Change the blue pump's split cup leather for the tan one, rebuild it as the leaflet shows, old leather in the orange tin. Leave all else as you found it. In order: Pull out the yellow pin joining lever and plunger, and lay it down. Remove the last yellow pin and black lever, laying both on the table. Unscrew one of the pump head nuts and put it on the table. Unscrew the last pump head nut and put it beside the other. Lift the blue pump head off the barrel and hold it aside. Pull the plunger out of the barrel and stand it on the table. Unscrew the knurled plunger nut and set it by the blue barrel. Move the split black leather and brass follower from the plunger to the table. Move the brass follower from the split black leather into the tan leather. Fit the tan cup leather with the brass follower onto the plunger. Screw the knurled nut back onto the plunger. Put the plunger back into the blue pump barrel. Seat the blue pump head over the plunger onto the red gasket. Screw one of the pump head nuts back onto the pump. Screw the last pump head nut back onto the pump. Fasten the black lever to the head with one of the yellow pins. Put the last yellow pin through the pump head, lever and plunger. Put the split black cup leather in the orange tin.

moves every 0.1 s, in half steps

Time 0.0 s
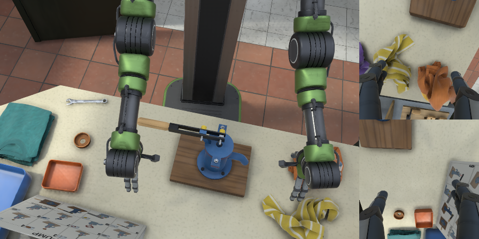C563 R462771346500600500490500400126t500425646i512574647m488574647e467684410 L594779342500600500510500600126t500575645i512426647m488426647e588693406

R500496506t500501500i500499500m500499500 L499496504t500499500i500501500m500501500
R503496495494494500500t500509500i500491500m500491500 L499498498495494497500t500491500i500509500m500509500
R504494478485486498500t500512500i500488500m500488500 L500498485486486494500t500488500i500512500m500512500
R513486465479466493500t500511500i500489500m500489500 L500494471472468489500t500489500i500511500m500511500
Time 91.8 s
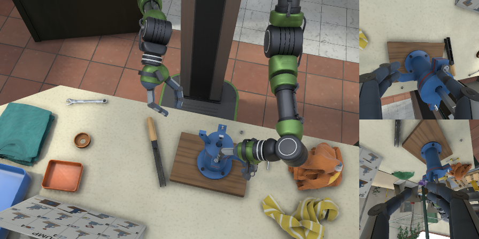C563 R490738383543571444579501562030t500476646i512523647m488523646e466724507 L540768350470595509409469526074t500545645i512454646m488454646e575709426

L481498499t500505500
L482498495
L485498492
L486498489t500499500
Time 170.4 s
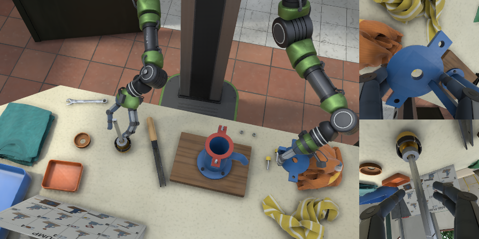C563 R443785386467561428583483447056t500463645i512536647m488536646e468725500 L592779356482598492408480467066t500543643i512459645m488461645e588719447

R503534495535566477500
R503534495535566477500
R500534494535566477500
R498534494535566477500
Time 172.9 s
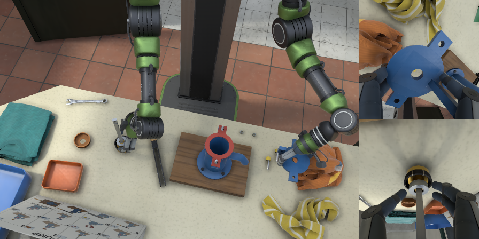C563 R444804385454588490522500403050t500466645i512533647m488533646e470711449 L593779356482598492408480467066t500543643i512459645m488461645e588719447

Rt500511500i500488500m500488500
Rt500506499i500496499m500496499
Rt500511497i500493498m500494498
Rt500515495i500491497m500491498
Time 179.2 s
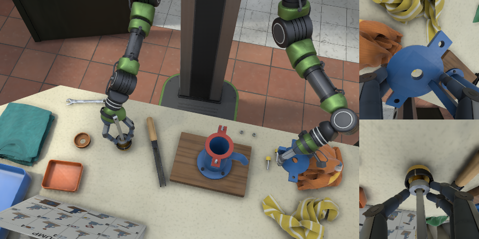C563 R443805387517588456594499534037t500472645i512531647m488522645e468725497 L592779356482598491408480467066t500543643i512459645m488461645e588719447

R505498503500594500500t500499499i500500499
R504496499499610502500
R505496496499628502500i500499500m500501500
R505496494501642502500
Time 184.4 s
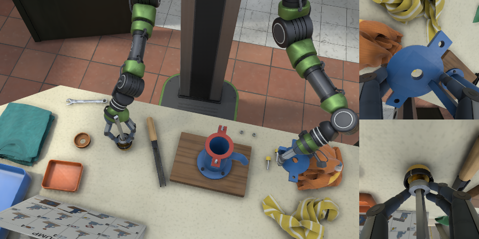C563 R443805387513589456597498525030t500476644i512526646m488520645e467725496 L593779356481598491408480467066t500543643i512459645m488461645e588719447

R490498503497442503500
R492498502496458501500
R492498502
R494498502
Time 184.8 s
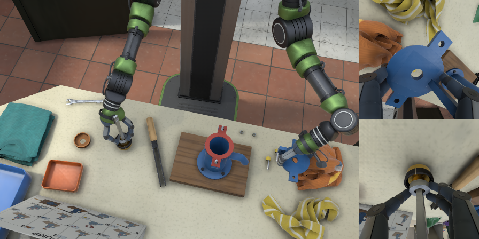C563 R443805387524589460587499550030t500476645i512526646m488520645e467725496 L593779356481598491408480467066t500543643i512459645m488461645e588719447

R496498501498496501500
hold
hold
R495496506498504501500t500509497i500488497m500494498
R495494510498510501500t500503499i500496499m500498499
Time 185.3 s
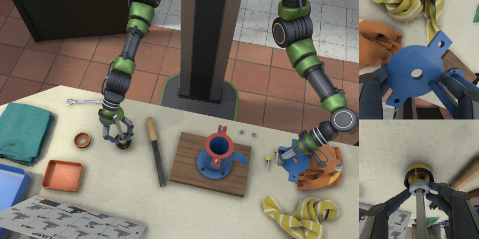C563 R443805387524588460586500551030t500476645i512526646m488520645e467725496 L592779356481598491408480467066t500543643i512459645m488461645e588719447

R497496511500526500500t500499500i500501500m500501500
R501496510500542500500t500498500i500502500m500503500
R503498510500562500500t500497500i500503500m500504500
R504498507500576500500t500497500i500504500m500505500
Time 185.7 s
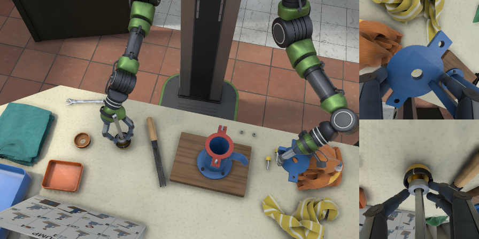C563 R442805388517588456594499534036t500472645i512528647m488522645e468725498 L592779356482598491408480467066t500543643i512459645m488461645e588719447

R503498503499594502500t500497500i500503500m500507501
R504496499499610502500t500497500m500506501
R505496496499628502500m500505501
R507496494498642501500
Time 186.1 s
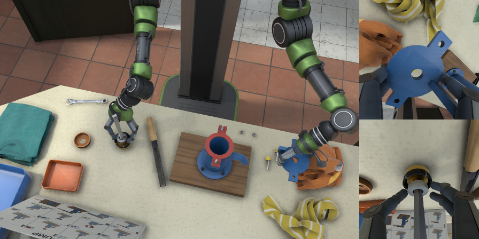C563 R443805388491588454598499480045t500468645i512531647m488529646e468725491 L592779356482598491408480467066t500543643i512459645m488461645e588719447

R507496494500650500500t500500501
R507496496502650499500t500504500i500496500m500496500
R505496496504634499500t500510500i500495500
R504494499504610499500t500499500i500495500
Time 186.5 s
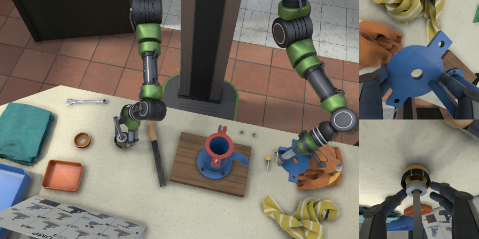C563 R443805387461588472555499417042t500469646i512528647m488528646e470720467 L592779356482598491408480467066t500543643i512459645m488461645e588719447

R504494499504576499500t500499500i500495500m500496500
Rt500497500i500499500m500496501
R499498504501502498500t500502500i500499500m500501501
R498500507501462498500t500507498i500497499m500499499
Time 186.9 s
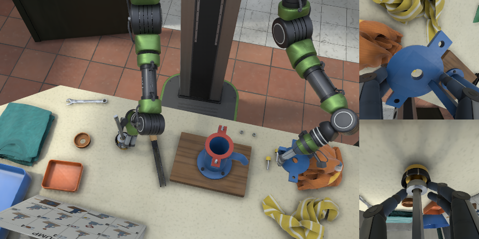C563 R443805387454588487527500404040t500468646i512526647m488524647e470714454 L593779356481598491408480467066t500543643i512459645m488461645e588719448

R496502509499418498500t500513497i500493498m500495498
R495500510500384500500t500517495i500489497m500489497
R493498510498360501500i500490497
R491498511499350502500t500514496i500486496m500491498
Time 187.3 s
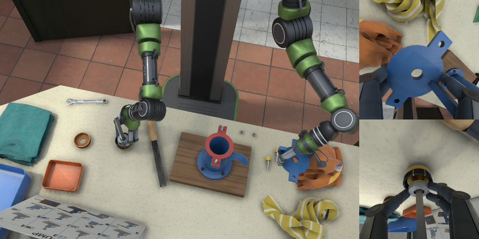C563 R443805387468589466571499430031t500475644i512525646m488520645e469722474 L593779356481598491408480467066t500543643i512459645m488461645e588719448

R491498511499352504500i500485496
R491496511499360504500i500484496
R491498511499374504500m500491497
R490498509497390503500
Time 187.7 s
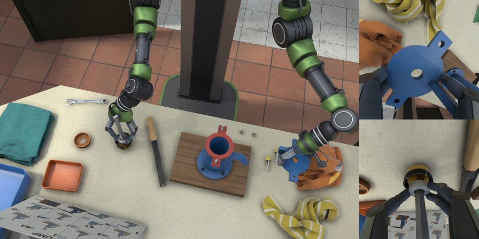C563 R443805388501589454600498498031t500475644i512525646m488521646e467725494 L593779356481598491408480467066t500543643i512459645m488461645e588719447

R492498507497408503500
R491498505497424503500
R490498503497442503500
R492496502497460503500t500510497i500488496m500494498
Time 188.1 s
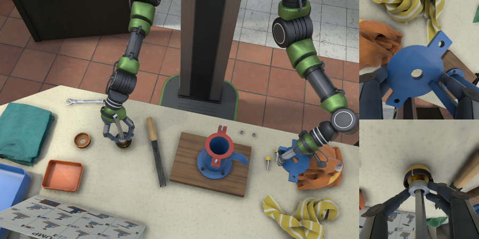C563 R443805388521589459591499542030t500475644i512524647m488520645e468725497 L593779356481598491408480467066t500543643i512459645m488461645e588719447

R492496502496480501500t500503499i500496499m500498499
R496494501496498501500t500499500i500501500m500501500
R499494502498522501500t500498500i500502500m500502500
R501496504500542500500t500497500i500502500m500503500
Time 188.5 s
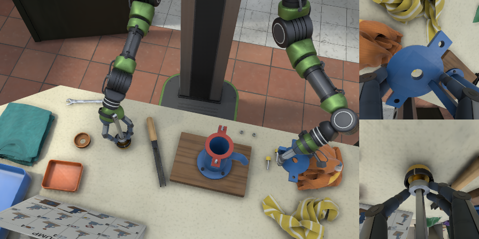C563 R442805388522588459588500547034t500473644i512527647m488522646e468725498 L592779356481598491408480467066t500543643i512459645m488461645e588719447

R503498503500560500500t500496500i500503500m500504500
R503500503500576500500t500496500
R504498501498594501500
R504496499498610501500
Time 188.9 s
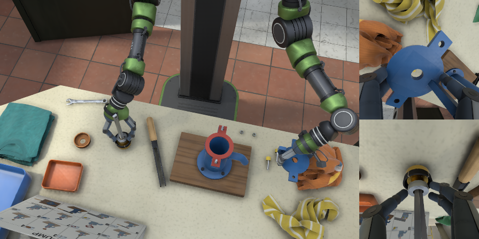C563 R443805389507589454599499512042t500469644i512529647m488526646e468725497 L592779356482598491408480467066t500543643i512459645m488461645e588719447

R505496496499628502500i500502500m500503500
R505496494499642502500t500500501m500504501
R507498494501650502500i500501500m500504501
R507496496502650499500t500503501i500495500m500497501
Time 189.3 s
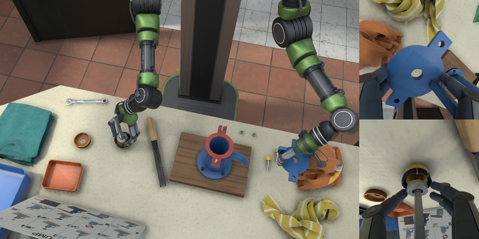C563 R443805388474588460583499444045t500468645i512531647m488529646e469723480 L592779356482598491408480467066t500543643i512459645m488461645e588719447

R505496496502634499500t500499500
R504494499504610499500i500495500m500495500
R502494501504576499500i500495500m500495500
Rt500505499i500498499m500498499
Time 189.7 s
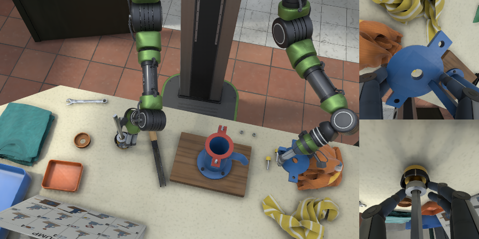C563 R443805387455588484533499406042t500466645i512525647m488524647e470715457 L592779356482598491408480467066t500543643i512459645m488461645e588719447

R501498504501502498500t500512498i500495498m500495498
R499500504501462498500t500518496i500491497m500491497
R498500507499418498500t500517495i500491497m500491497
R495500510500384500500t500515496i500487497m500491498
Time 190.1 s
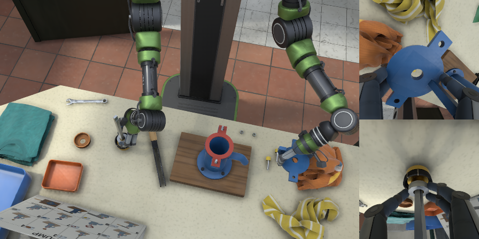C563 R443805387458588480543500410032t500472644i512523646m488520645e470717461 L592779356481598491408480467066t500543643i512459645m488461645e588719448

R493500512500360500500m500491498
R491500513501350502500
R491500513501352504500i500486496
R491500511499358504500
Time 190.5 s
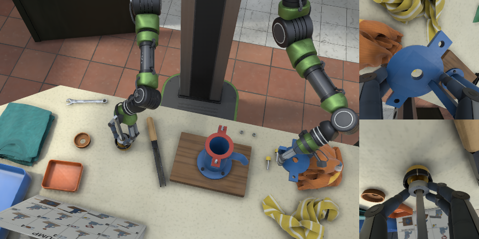C563 R443805387484589456593498463031t500474644i512524646m488520645e468724486 L593779356481598491408480467066t500543643i512459645m488461645e588719447

R491500511499374504500
R491500511497390503500
R492500509497408503500
R492500507497422503500
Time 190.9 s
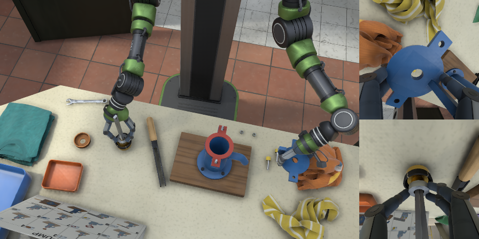C563 R443805387513589455597498525031t500473644i512524646m488520645e468725497 L593779356481598491408480467066t500543643i512459645m488461645e588719447

R492500507497442503500
R491500505497458503500
hold
R495500504499488502500
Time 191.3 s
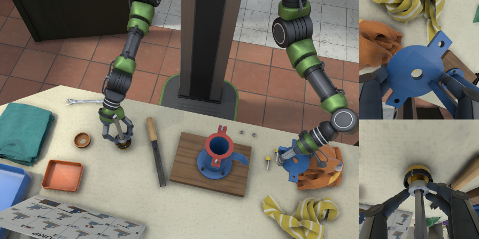C563 R443805388524588460587499550031t500473644i512524646m488519645e468725497 L593779356481598491408480467066t500543643i512459645m488461645e588719447

hold
hold
hold
hold
R495498506498504501500t500507499i500492498m500496499
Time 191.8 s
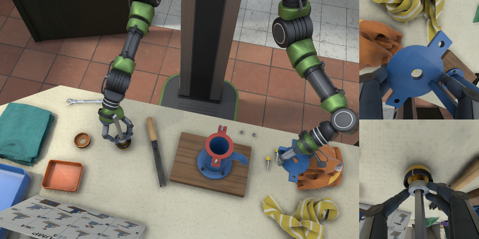C563 R442805388524588460586500552031t500473644i512524646m488519645e468725497 L593779356481598491408480467066t500543643i512459645m488461645e588719447

R496496507498510501500t500499500i500499500m500499500
R498496509500526500500t500499500i500502500m500502500
R500496508500544500500t500498500i500503500m500503500
R502498506500562500500t500497500i500504500m500504500
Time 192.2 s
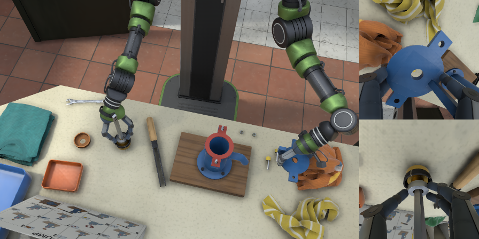C563 R442805389519588457592499538037t500469645i512526646m488522646e468725498 L592779356482598491408480467066t500543643i512459645m488461645e588719447

R503498503500576500500m500504500
R504496501498594501500
R504496499498610501500i500503500m500506500
R505496496499628502500t500501500m500506501
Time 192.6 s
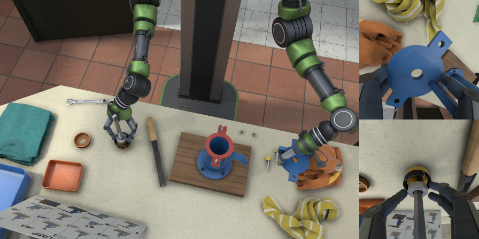C563 R443805389496588453599499489043t500468645i512529646m488527646e468725495 L592779356482598491408480467066t500543643i512459645m488461645e588719447

R505498494499642502500
R507498494501650502500t500500501
R507496496502650499500t500503500i500496500m500496500
R505494496502634499500t500504500i500495500m500495500
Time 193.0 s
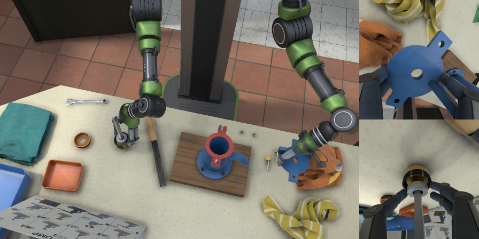C563 R443805388463588469562499422042t500469645i512529646m488528647e469722474 L592779356482598491408480467066t500543643i512459645m488461645e588719447

R504494499504610499500t500505500m500495500
R502494501504576499500t500499500i500495500m500495500
Rt500501500i500499500m500499500
R499498504501502498500t500506498i500496499m500497499
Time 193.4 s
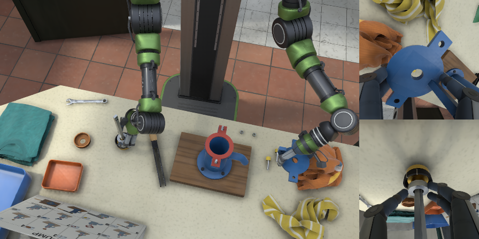C563 R443805388454588487527500404038t500470646i512525647m488524646e470715455 L593779356482598491408480467066t500543643i512459645m488461645e588719447

R498500507501462498500t500510497i500494498m500495498
R496502509499418498500t500507499i500495499m500497499
R495502510500384500500t500508498i500493498m500496499
R493502510500360500500t500509498i500492498m500496499
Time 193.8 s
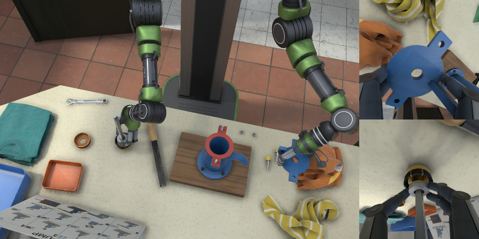C563 R443805388465588470564499423033t500473645i512525646m488521645e470720468 L593779356481598491408480467066t500543643i512459645m488461645e588719448

R491500511501350502500t500510498i500490498m500494499
R491500511499350502500t500511497i500489497m500493498
R491498511499358504500t500512497i500488497m500492498
R492500509497374505500t500513496i500486496m500491497
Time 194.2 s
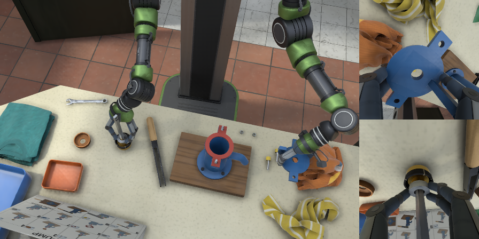C563 R443805388497589454600498490031t500475644i512525646m488521645e468725491 L593779356481598491408480467066t500543643i512459645m488461645e588719447

R492500509497390505500
R492500509497408503500
R492500507497424503500
R492498507497442503500
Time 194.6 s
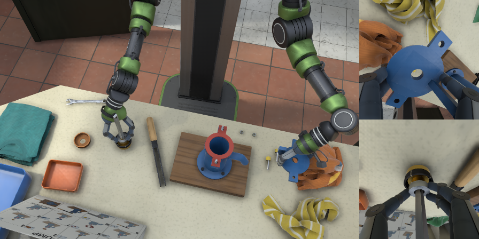C563 R443805388519588458592499539031t500475644i512524646m488521645e468725498 L593779356481598491408480467066t500543643i512459645m488461645e588719447

R493498504497460503500t500510497i500490497m500494498
R493496504498480501500t500503499i500496499m500498499
R497494503498498501500t500499500i500501500m500501500
R499494502498522501500t500498500i500502500m500502500
